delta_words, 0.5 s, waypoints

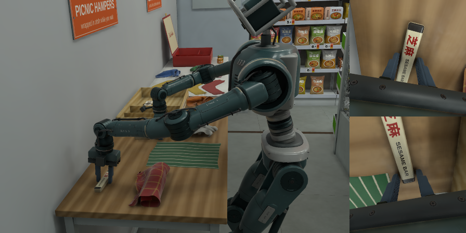R -96 690 1664, 0 100 -1, 7 1 100, 36. L -297 688 1250, -11 99 2, 98 11 -19, 36. Base. Camera 706, -1 34 94, 100 4 0

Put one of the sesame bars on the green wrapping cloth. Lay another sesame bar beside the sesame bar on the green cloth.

R right 0 close 6 L right 0 close 6 B500500500
